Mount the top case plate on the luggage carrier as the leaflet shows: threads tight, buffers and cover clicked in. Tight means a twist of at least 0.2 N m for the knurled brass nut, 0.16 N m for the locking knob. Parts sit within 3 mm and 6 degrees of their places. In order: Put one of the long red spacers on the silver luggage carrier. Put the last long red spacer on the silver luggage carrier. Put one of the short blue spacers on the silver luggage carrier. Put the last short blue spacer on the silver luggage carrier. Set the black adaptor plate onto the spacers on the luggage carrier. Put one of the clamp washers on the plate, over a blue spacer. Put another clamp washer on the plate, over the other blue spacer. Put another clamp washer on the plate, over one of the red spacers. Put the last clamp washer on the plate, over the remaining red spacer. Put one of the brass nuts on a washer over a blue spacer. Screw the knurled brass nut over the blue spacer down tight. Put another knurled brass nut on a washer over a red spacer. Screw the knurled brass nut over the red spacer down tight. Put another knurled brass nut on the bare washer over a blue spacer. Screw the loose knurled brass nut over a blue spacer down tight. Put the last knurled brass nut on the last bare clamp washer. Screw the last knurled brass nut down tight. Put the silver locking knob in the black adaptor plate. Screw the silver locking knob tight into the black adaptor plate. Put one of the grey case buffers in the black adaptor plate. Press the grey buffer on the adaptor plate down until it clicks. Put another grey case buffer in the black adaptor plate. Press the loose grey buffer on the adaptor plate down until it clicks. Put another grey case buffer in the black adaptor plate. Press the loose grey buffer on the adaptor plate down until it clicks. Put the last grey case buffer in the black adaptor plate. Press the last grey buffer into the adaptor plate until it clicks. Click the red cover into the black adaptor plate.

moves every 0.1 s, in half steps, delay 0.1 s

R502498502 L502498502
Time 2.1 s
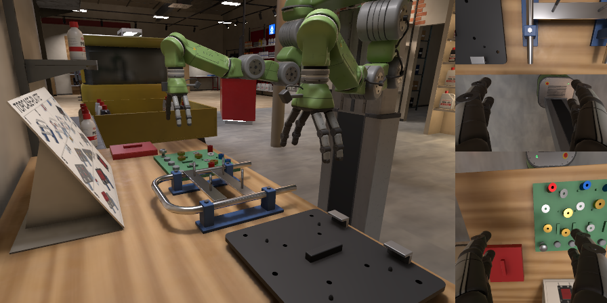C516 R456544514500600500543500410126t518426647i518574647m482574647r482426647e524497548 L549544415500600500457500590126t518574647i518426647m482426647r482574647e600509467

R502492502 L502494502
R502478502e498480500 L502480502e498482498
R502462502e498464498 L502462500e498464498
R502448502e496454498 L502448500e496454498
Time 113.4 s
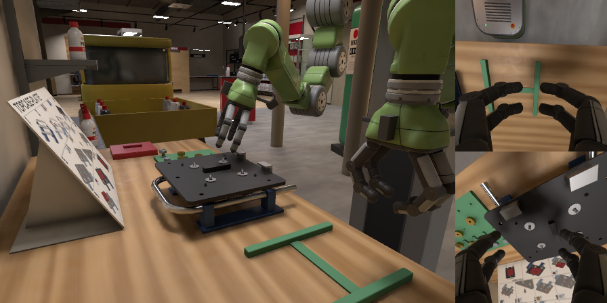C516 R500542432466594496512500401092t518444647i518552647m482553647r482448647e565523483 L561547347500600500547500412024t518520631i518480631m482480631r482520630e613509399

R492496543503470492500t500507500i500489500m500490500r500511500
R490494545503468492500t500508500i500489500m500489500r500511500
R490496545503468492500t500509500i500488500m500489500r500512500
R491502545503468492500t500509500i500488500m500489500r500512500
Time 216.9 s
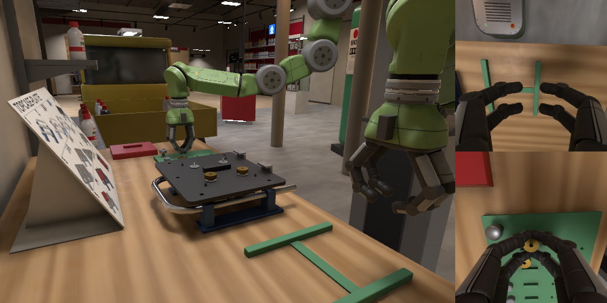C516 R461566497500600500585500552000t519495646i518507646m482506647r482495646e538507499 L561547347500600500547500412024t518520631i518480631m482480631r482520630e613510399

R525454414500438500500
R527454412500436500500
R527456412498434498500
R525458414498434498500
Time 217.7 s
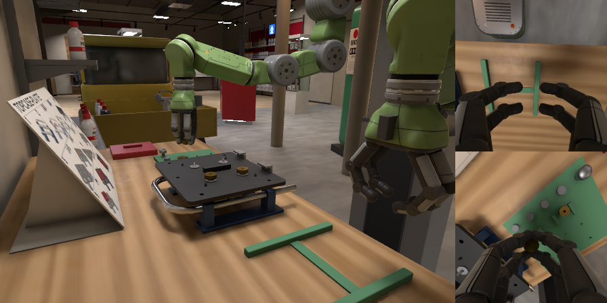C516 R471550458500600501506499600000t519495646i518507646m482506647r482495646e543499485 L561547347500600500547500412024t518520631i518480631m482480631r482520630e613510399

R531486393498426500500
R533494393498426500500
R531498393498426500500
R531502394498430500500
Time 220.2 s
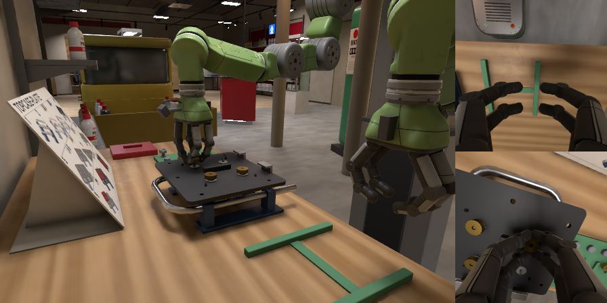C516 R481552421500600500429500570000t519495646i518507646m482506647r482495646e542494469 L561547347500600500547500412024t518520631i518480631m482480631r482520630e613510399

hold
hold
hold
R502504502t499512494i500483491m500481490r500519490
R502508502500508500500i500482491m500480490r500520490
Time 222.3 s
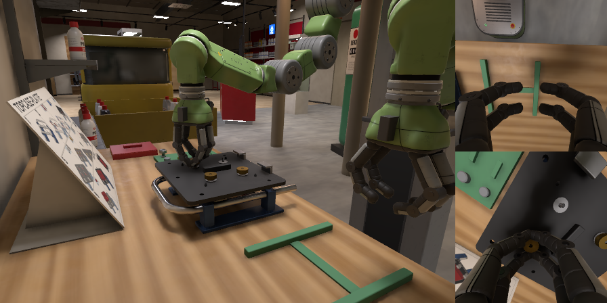C516 R481553421500600500580500440000t520497645i518503645m482504646r482498645e541505468 L561547347500600500547500412024t518520631i518480631m482480631r482520630e613510399

R502498504500614500500
R502500502500614500500
R504500502500614500500i500485492
R504498502500614500500m500480489
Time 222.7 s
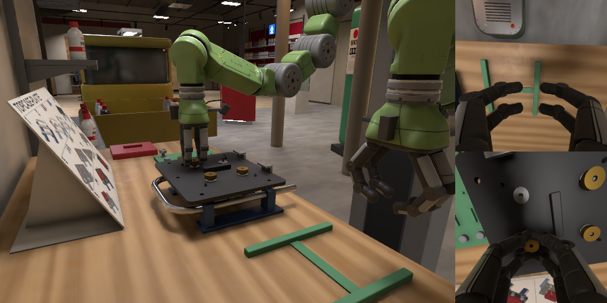C516 R481553421500600500520500402000t519497645i518504645m482504646r482498645e540507468 L561547347500600500547500412024t518520631i518480631m482480631r482520630e613510399

R502500502500614500500
R502498502500614500500r500517491
R502498502498614500500
R502500502498614500500
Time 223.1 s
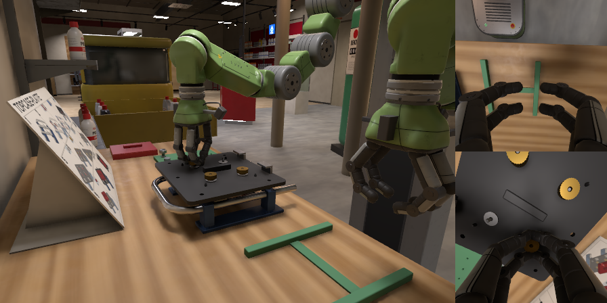C516 R481554421500600500433500425000t519497645i518503645m482504646r482498645e540509468 L561547347500600500547500412024t518520631i518480631m482480631r482520630e613510399

R502498502500614500500
R502498502500606500500
R502500502500568500500
R502498502500528500500
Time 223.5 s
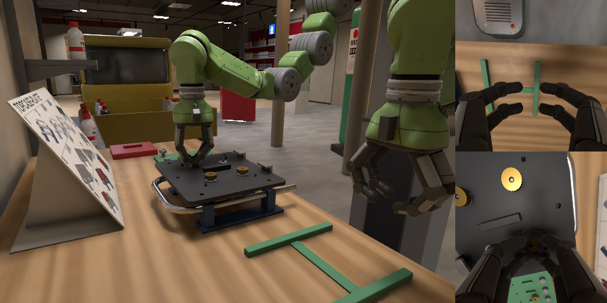C516 R481554421500600500401500486000t519497645i518503645m482504646r482498646e540510467 L561547347500600500547500412024t518520631i518480631m482480631r482520630e613510399

hold
Rt499510495i500486493m500482491r500516492
Rm500483491r500515492
R502498502498496500500t499505497i500492496m500489494r500509495
R502498502498494500500t499496500i500502500m500501498r500497499
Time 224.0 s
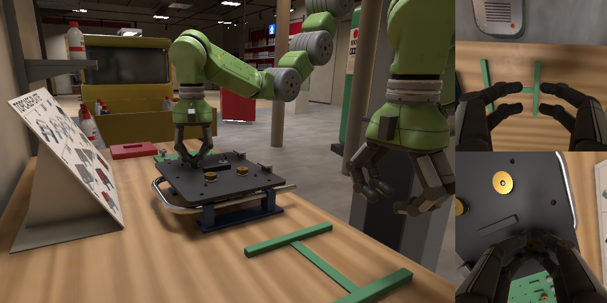C516 R481553421500600500401500488000t519497646i518503645m482504646r482498646e540510467 L561547347500600500547500412024t518520631i518480631m482480631r482520630e613510399

R502498502500492500500t499489501i500510502m500509500r500489501
R504498502500484500500t499488502i500512502m500511501r500488501
R504496502500448502500t499489502i500512502m500512502r500488502
R502498502500408502500t500496500i500509501m500509501r500492501
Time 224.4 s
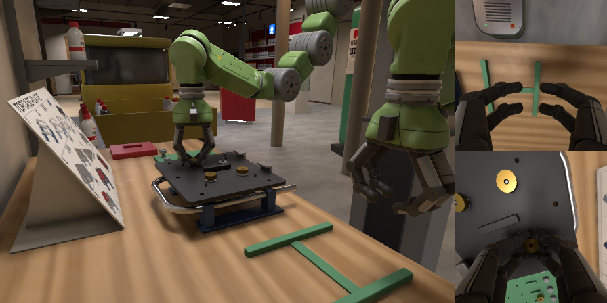C516 R481554421500600500402500481005t519488646i518510646m482509646r482491646e540510468 L561547347500600500547500412024t518520631i518480631m482480631r482520630e613510399

R500498502500386500500t500500499i500503500m500503500r500498500
R500500502500384500500t500502500i500499500m500499500
R502498502500384500500r500502500
R502498502500382500500i500498500m500498500
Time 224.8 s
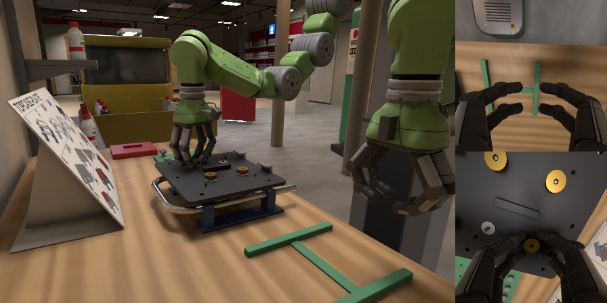C516 R481554421500600500449499414015t518485647i518516647m482516647r482485647e540509468 L561547347500600500547500412024t518520631i518480631m482480631r482520630e613510399

R502498502500382500500
R502498502500382500500
R502498502500382500500
R502498502500384500500
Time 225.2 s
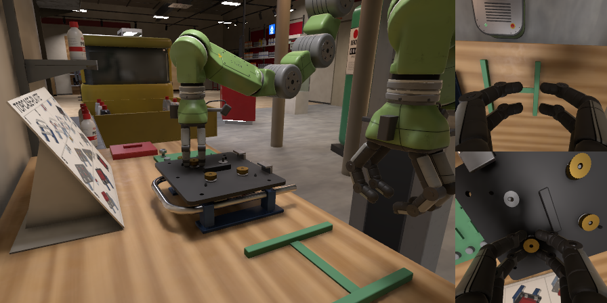C516 R481553421500600500521500402013t518486647i518515647m482515647r482486647e540508468 L561547347500600500547500412024t518520631i518480631m482480631r482520630e613510399

R500498502500384502500
R502498502500382502500
R502500502502382500500
R502498502500382500500
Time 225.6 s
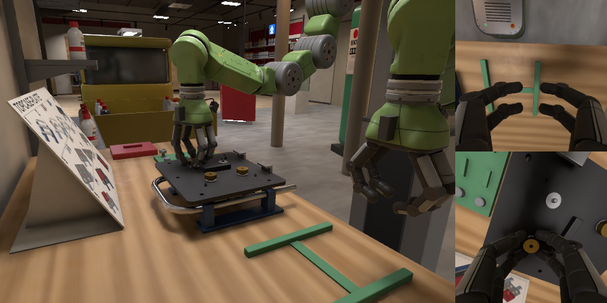C516 R481553421500600500592500461013t518486647i518515647m482515647r482486647e541505468 L561547347500600500547500412024t518520631i518480631m482480631r482520630e613510399

R502498502500382500500
R502498502500384500500
R502498500500384500500
R502500502500382500500
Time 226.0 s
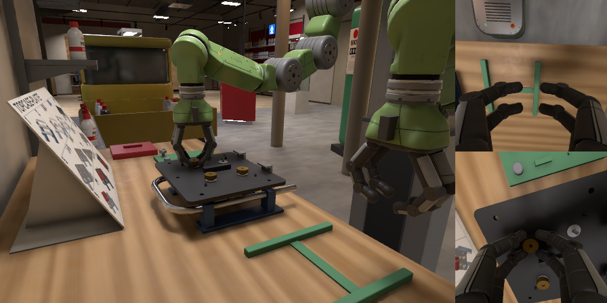C516 R481553421500600500590500543013t518486647i518515647m482515647r482486647e541502468 L561547347500600500547500412024t518520631i518480631m482480631r482520630e613510399

R502500502500382502500
R500498502500384502500
R502498502500382500500
R502498502500382500500
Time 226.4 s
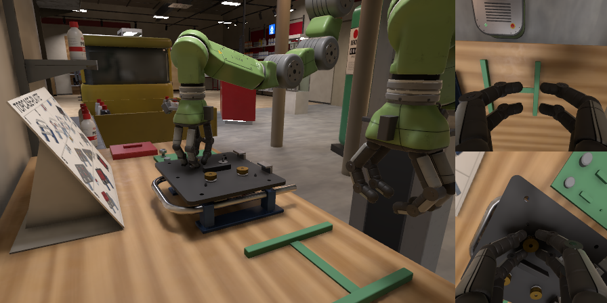C516 R481553421500600500537500593013t518486647i518515647m482515647r482486647e541501469 L561547347500600500547500412024t518520631i518480631m482480631r482520630e613510399

R502498502500384500500
R502498502500384500500
R502498502500384500500
R502498502500390500500
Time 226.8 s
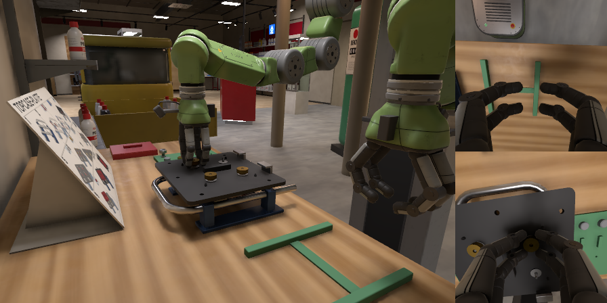C516 R481553421500600500445500584013t518486647i518515647m482515647r482486647e542497469 L561547347500600500547500412024t518520631i518480631m482480631r482520630e613510399

R502498502500430500500
R502498502500472500500
hold
hold
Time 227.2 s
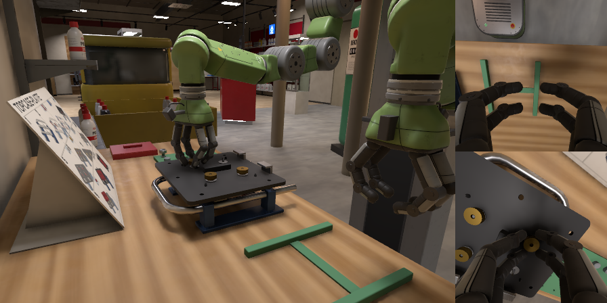C516 R481553421500600500416500554013t518486647i518515647m482515647r482486647e542496469 L561547347500600500547500412024t518520631i518480631m482480631r482520630e613510399

R500500502500504500500t500504500i500497500m500497500r500503500
R500500502500508500500t500506500i500495500m500495500r500505500
R500498502498510500500t500506500i500495500m500495500r500505500
R502498502498520500500t500506500i500495500m500495500r500505500
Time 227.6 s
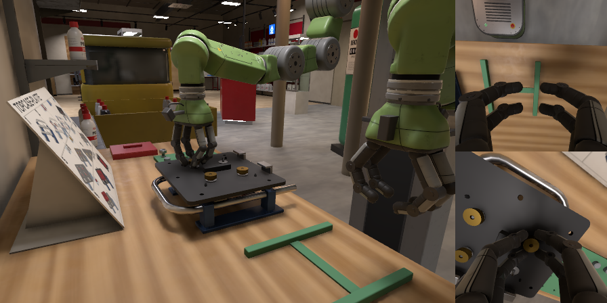C516 R481554421500600500418500557006t518490647i518512647m482511647r482489647e542496469 L561547347500600500547500412024t518520631i518480631m482480631r482520630e613510399

R502498502500558500500t500505500i500495500m500495500r500505500
R502498502500598500500t500501499i500495500m500495500r500505500
R502500502500618500500t500506498i500495498m500494498r500505498
R502500504500622500500t500511495i500488494m500487494r500512494
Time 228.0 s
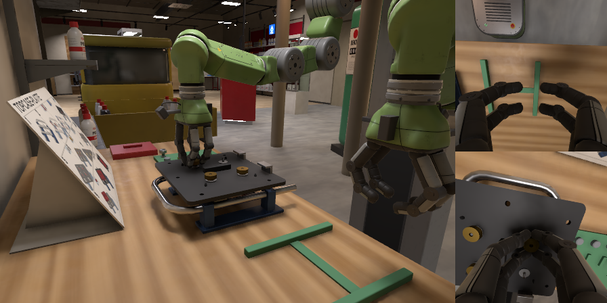C516 R481553421500600500455500589000t519492647i518507647m482508648r482494647e541498469 L561547347500600500547500412024t518520631i518480631m482480631r482520630e613510399

R502500502500622500500t500517493i500482490m500480490r500519490
R502498502500622500500t500516492i500481489m500480489r500519489
R502498502500622500500i500481490r500516491
R502498502500624500500m500483491
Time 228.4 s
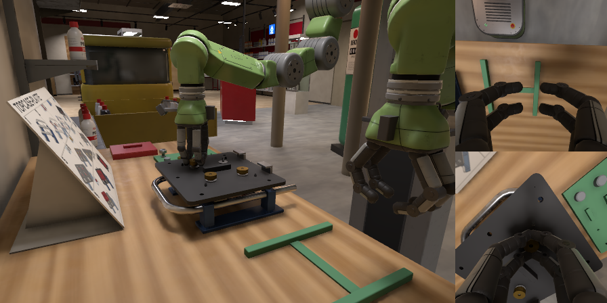C516 R481554421500600500540500592000t519497646i518505645m482504645r482497645e541501469 L561547347500600500547500412024t518520631i518480631m482480631r482520630e613510399

R502496502500622500500r500517491
R502496502500622500500
R502498502500622500500
R502498504500622500500
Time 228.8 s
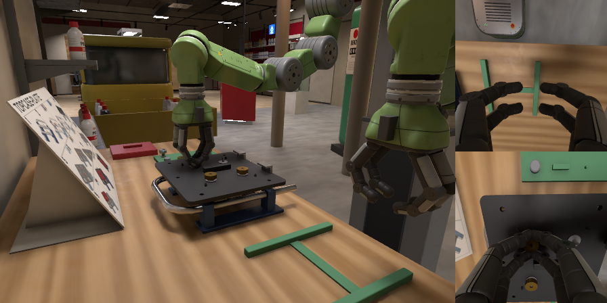C516 R481554421500600500593500537000t519497646i518505645m482503646r482497645e541504468 L561547347500600500547500412024t518520631i518480631m482480631r482520630e613510399

R502498504500622500500
R502498504500624500500r500516491
R502498502500622500500
R502498502500622500500
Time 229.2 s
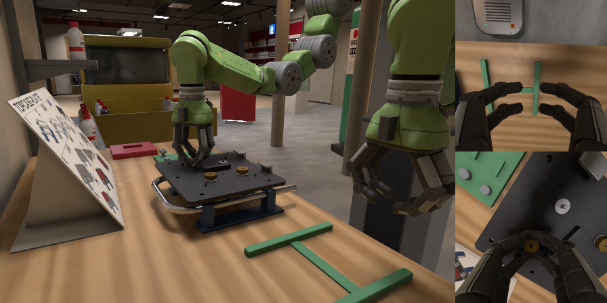C516 R481554421500600500587500451000t519497646i518504645m482504646r482498645e541506468 L561547347500600500547500412024t518520631i518480631m482480631r482520630e613510399

R502498502500622500500m500482490
R502498502500622500500
R502498502500622500500
R502498502498622500500
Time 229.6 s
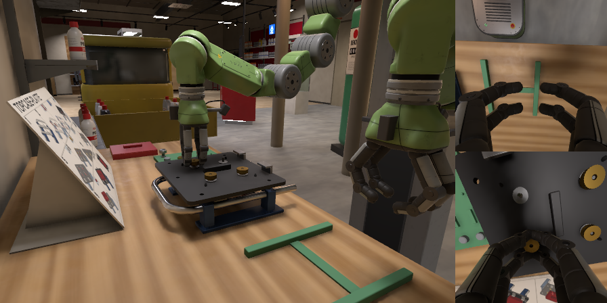C516 R481554421500600500507500400000t519497646i518505646m482505646r482498645e540509468 L561547347500600500547500412024t518520631i518480631m482480631r482520630e613510399

R502498502498624500500
R502496502500622500500
R502498502500622500500
R502498502500622500500
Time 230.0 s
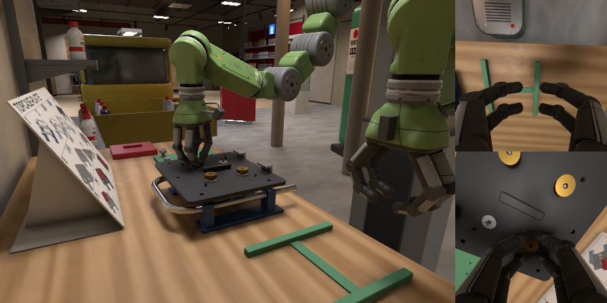C516 R481554421500600500435500424000t519497646i518505646m482504646r482498645e540510468 L561547347500600500547500412024t518520631i518480631m482480631r482520630e613510399

R502496502500622500500
R502498502500614500500
R502498502500574502500
hold
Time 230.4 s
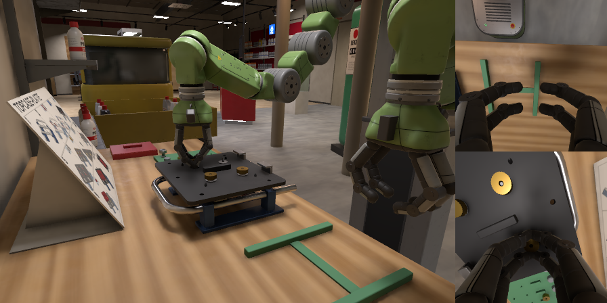C516 R481554421500600500400500507000t519497646i518505646m482504646r482498645e540511467 L561547347500600500547500412024t518520631i518480631m482480631r482520630e613510399

R502498502500504500500t499511494i500485492m500485492r500513493
Rt499509496i500488494m500488494r500510495
hold
hold
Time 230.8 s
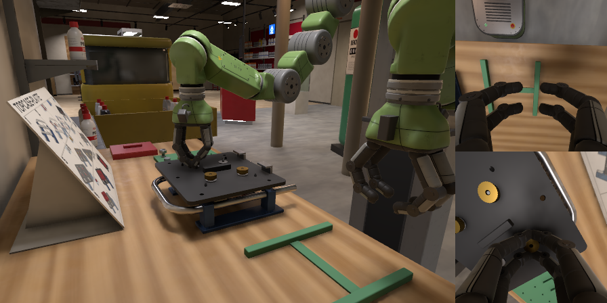C516 R481554421500600500401500512000t519497646i518505646m482504646r482498645e540511467 L561547347500600500547500412024t518520631i518480631m482480631r482520630e613510399

R502498502500498500500t499504497i500493496m500493496r500505497
R502498502500494500500t499496499i500502499m500503499r500496500
R502498502500492500500t499490500i500509501m500510501r500489502
R502496502498484500500t499488501i500510502m500511502r500488502
